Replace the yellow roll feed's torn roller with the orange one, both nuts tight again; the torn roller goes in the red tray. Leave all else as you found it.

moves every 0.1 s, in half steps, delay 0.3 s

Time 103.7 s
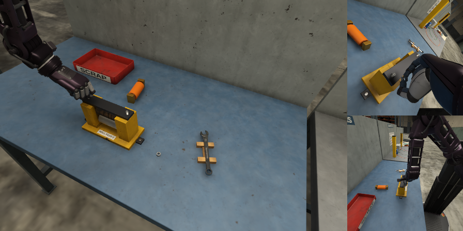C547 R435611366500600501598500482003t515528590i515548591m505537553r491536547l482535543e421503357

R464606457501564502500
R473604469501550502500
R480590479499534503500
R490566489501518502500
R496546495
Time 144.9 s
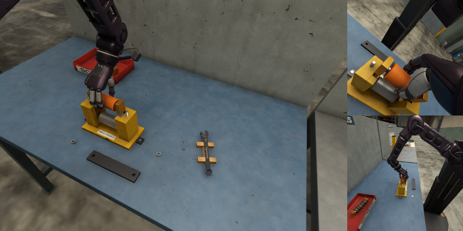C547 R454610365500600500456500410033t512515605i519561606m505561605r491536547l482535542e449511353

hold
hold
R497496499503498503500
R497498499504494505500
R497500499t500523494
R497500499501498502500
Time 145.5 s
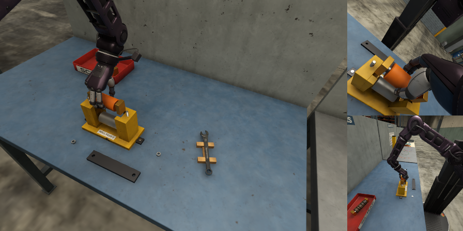C547 R454610365500600500456500410033t512515605i519561606m505561605r491536547l482535542e449511353

R497500499
R497500499
R497500499
R499500498
R501500497
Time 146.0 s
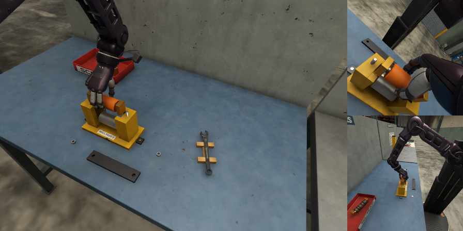C547 R454611365497600502458500409033t511515605i519561606m505561605r491536547l482535542e450512353

R501500496
R499500496499500498500
R499500496499500496500
R497500499
R497500499499500496500
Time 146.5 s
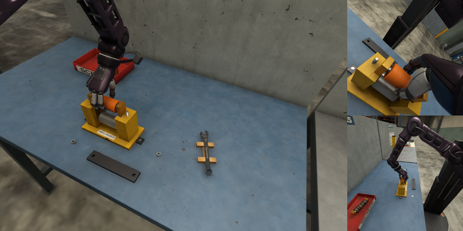C547 R454612365497600502458500409033t511515605i519561606m505561605r491536547l482535542e450513353

R497500499
R497500499
hold
R499498498
hold
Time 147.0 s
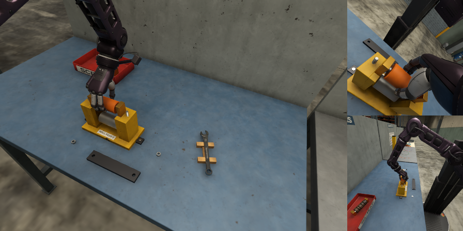C547 R454613365500600501458500409033t511515605i519561606m504561605r491536547l482535542e449514354

hold
R499488498
R499480498
R499474496
R497476497
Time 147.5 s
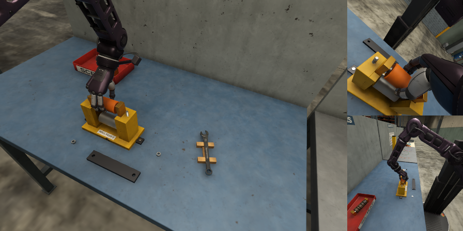C547 R454614365500600501458500409033t511515605i519561606m504561605r491536547l482535542e450514354

R497482499499500498500
hold
hold
hold
R497496497
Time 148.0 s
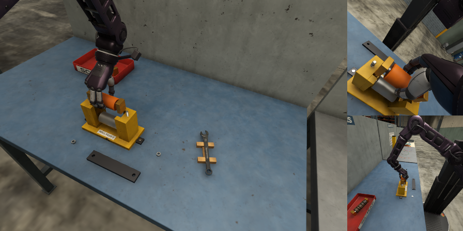C547 R455610365500600500458500409033t511515605i519561606m505561605r491536547l482535542e449511353

R497498497501500502500t502523494m501487495
R495504497504502505500
R494510500504504507500
R496510499
R497506499
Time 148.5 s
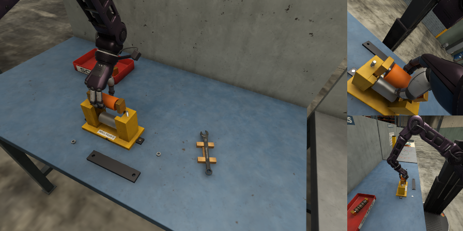C547 R454610365499600500458500409033t511515605i519561606m506561605r491536547l482535542e449511353

R499502498
R499500496
R501498496
R501498496
R503496497t503523494m499487495
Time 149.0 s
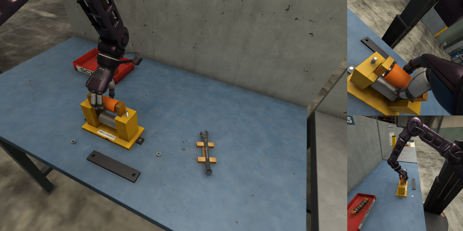C547 R454613365497600502456500410033t512515605i520561606m506561605r491536547l482535542e450513353

R501496497499500498500
R501498497499498496500
R499502496499498496500
R499504496499500496500
R499504496
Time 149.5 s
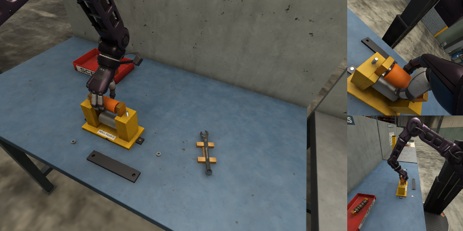C547 R454613365497600502456501410033t512515605i519561606m506561605r491536547l482535542e450513353

R497502499499500496500
R497500499
hold
hold
hold
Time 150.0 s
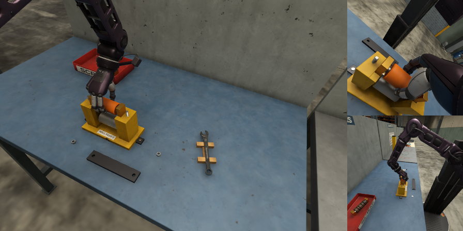C547 R454615365500600501456501410033t512515605i519561606m506561605r491536547l482535542e450514354

R499508498
R499520498
R499528498
R499528498
R499524498
R499520496500500500500t502518496i499492498m499490496
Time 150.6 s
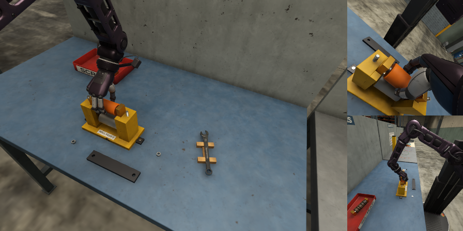C547 R454617365500600501457501410033t512515605i519561605m506561605r491536547l482535542e450516355

R499512496t500506499i500497499m500497499
R499502498t500499500i500501500m500501500
Rt500497500i500504500m500504500
Rt500496500i500505500m500505500
R497500499t501490500i500513500m500512500r500498502l500499503
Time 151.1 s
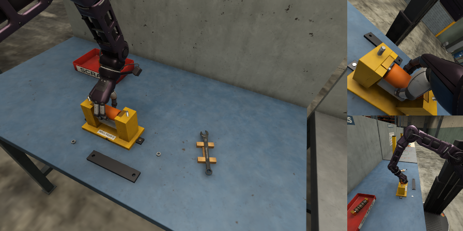C547 R454623365500600500457500410034t512514605i519561605m506561605r491536547l482535542e451521357

Rt500492500i500510500m500509500r500499503
Rt500496500i500506500r500498505l501498505
Rr500500504l500499502
Rl501498503
Rr500500502l501499502
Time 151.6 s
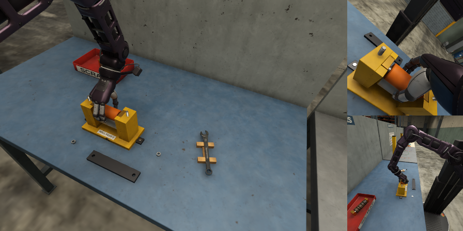C547 R454623365500600500457500410054t513505605i520573606m506572605r491535549l481534544e451521357

hold
R497488499t500499500i500502500m500502501r500500502l500500501
R497468499
R499452496r500500501l500500501
R497444492
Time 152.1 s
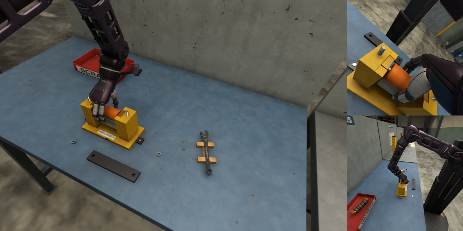C547 R454623365500600500457500410056t512505605i520574605m506573605r491534554l482532549e451521357

R497444473r500499501l500501501
R499450439
R500466407
R504484385
R510514385498498501500l501500500
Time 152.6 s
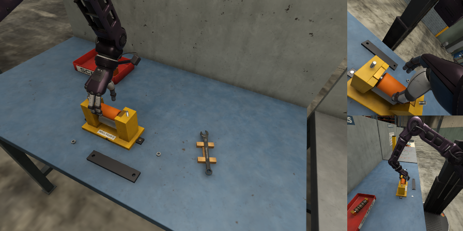C547 R454611362500600501457501410058t512504605i520575605m506575606r491534555l482533550e449512353

R519544394
R526570413
R525584435
R517584456
R509572476
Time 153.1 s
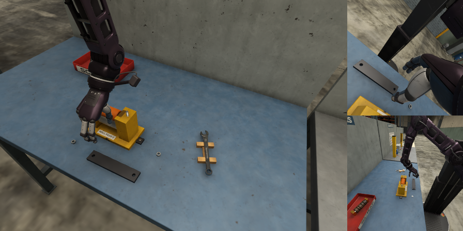C547 R457614336500600501457500410059t512504605i520575605m506575606r491533556l482533550e451505347

R501548489
R499522496
hold
hold
hold
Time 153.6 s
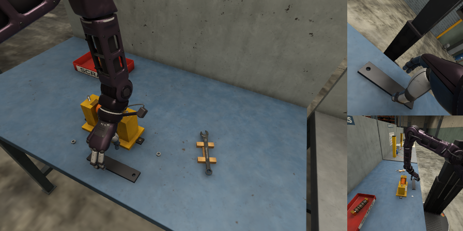C547 R461630328500600500457500410059t512504605i520575605m506575606r491533556l482533550e458521351

R498518501
R498538501500498500500
R497550499
R497546499
R497538499498500501500
R497530499t500504500i500496500m500495500
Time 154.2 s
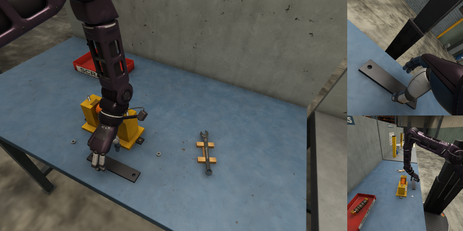C547 R461634328500600500458500409059t512504605i520575605m506575606r491533556l482533550e458525353

hold
R498506501t500504500i500496500m500495500
Rt500504500i500496500m500494500
Rt500504500i500496500
Ri500495500m500494500
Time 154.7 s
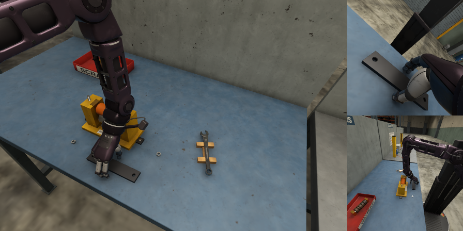C547 R461643328499600499458499409054t512506605i520573605m506572606r491533556l482533550e458534355

Rt500504500i500495500m500494500
Rt501504500i500495500m500494500
Rt501505500i500495500m500494500
Ri500495500m500494500
Rt500505500i500495500m500494500
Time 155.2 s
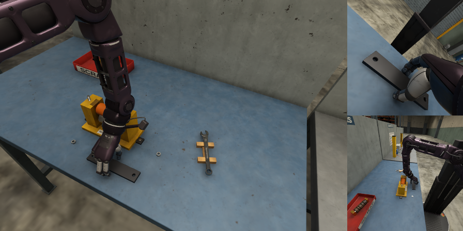C547 R461643328499600499458499409045t512508605i520566605m506565606r491533556l482533550e458534355

Rt500505500i500495500m500499500
R498502501t500505500i500499500
Rt500505500
Rt501508499i500495499m499494498r500500499
Rt501516497i499489498m499489497r500500498l500500498
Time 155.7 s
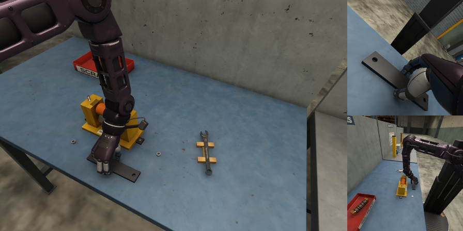C547 R461643328499600499458499409034t512513605i520560606m506560606r491533556l482533550e458534355

Rt502523494i499486496m499486495r500500497
Rm500488496l501500498
Rt502525494i499488497m500488496r500500498l501500498
Rt502524494r500500498
R497494499r500500498l500500498
R497484499500498500500
R498466501r500500498l500500498
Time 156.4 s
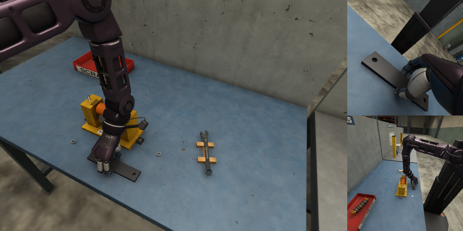C547 R461643328500600499458499409031t513514604i520558605m506558605r491533553l482533548e458534355

R496444501502500499500
R494422508r500501498l500501498
R492406522502500499500
R492400539
R490404552r500501499l500501499
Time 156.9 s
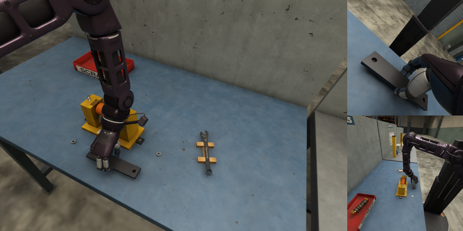C547 R461638329500600500459500409031t513514605i520558606m506558606r492533550l482533545e458528354

R487412563500502500500
R486420572
R483432582500502500500
R479444589500502500500r500501499
R478464592
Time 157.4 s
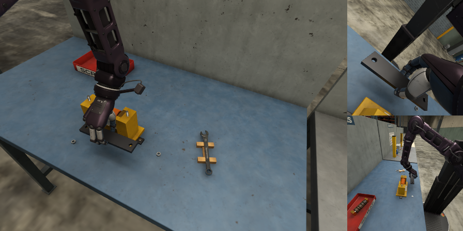C547 R459615339500600500458500409031t513514605i520558606m506558606r492535548l482535543e453508348

R478484585
R482502565
R487516538
R494518515
hold
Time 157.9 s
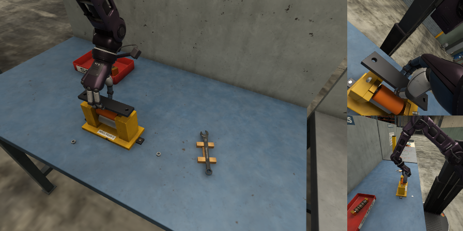C547 R455604360500600500457500410031t513514605i520558606m506558606r492536547l482535543e448505349

hold
R497498497
hold
hold
R499502496500502500500
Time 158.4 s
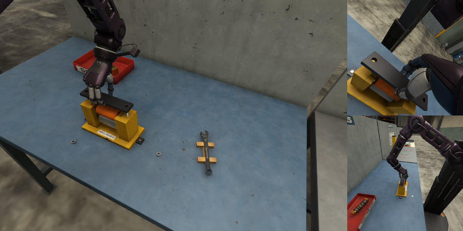C547 R454607365500600500457500410031t513514605i520558606m506558606r492536547l482535543e448509352

R498506494
R499510496
R497508497
R497508499
R497506499
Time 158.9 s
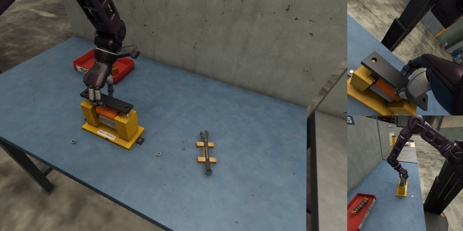C547 R454609365500600500456500410031t513514605i520558606m506558606r492536547l482535543e448510352

R497502499
hold
hold
R497502499
R497510499
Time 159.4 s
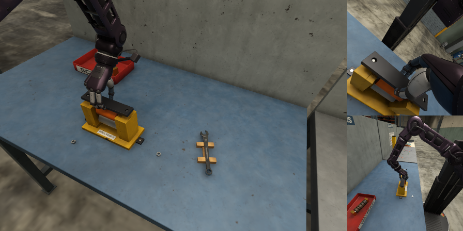C547 R454611365500600500456500410031t513514605i520558606m506558606r492536547l482535543e449512353

R497514499
R497516499t502519496i498490497m499491497
Rt501506499i499497499m500497499
R497502499t500499500i500501500m500501500
Rt500497500i501503500m500503500
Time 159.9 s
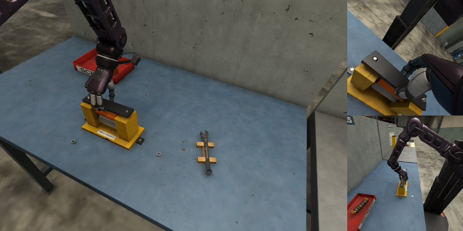C547 R454614365500600500456500410031t513514605i520558606m506558606r492536547l482535543e449514354

Rt500495500i500505500m500505500
Rt500490499i500514499m500514499r500500501l500500501
Rt500493500i500511500m500511500r500498505l501498504
Rt500498500i500507500r500500504l500499503
Rt500502500m499501500r500499503l501498503
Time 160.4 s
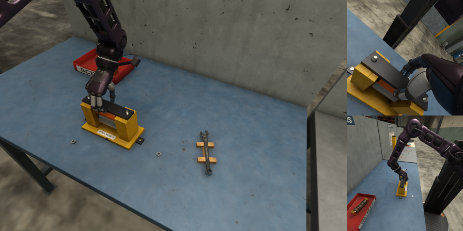C547 R454615365500600500456500410039t513510605i520562606m506562606r492536547l482535543e449515354

Rr500500502l501499502
Rl501499502
Rt500501500r500500502
R497492499r500500502l500500501
R497476497l500500501
R497466497r500500502l500500501
R499464498
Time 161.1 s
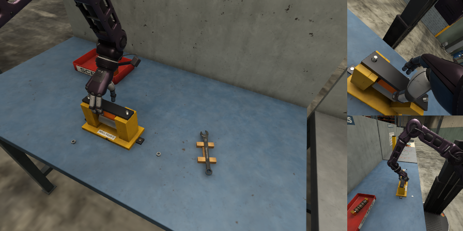C547 R454615365500600500456500410052t513507604i520571606m505571605r492534553l483532548e449515354

R499474498l500500501
hold
R497496499
hold
hold
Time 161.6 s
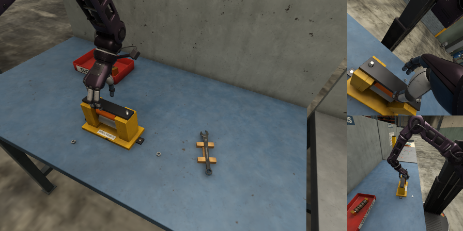C547 R454608365500600500456500410051t513507604i520571606m505571605r492534555l482532549e448510352

Ri500501500
Rt500496501i498505501m499490497
Rt500490501i496512500m499474484
Rt500485499i495515498m500469468
Rt500486498i494512497m501477465
Rm501490476
Rt500496499
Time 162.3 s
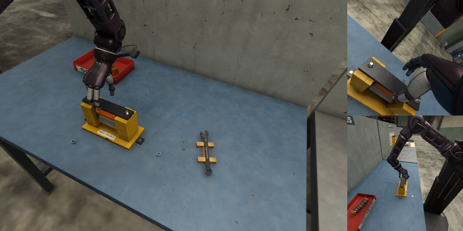C547 R454608365500600500456500410053t513503605i519577606m504560601r492534556l482532550e448509352

Rm500499495
Rm500500496
hold
hold
hold
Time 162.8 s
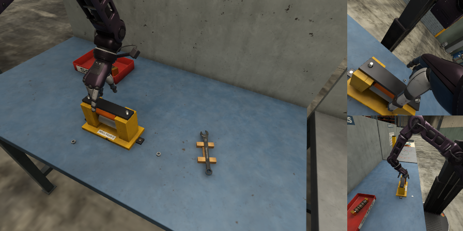C547 R454608365500600500456500410060t513490603i513589603m505536565r492534556l482532550e448509352

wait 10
R477490501500472500500t500507501i500493501
R454480503500440500500t501512497i500484493
R430476500501412497500t500515491i500482488
R417484492501398497500t500513488i501487488
R410510471499398498500t500511489i501491493
